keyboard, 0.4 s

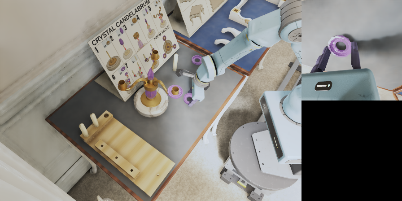R 171 862 604, -30 95 2, 9 1 100, 55. Camera 878, -1 84 55, 100 1 0

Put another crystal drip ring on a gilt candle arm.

> r5 w1 x9
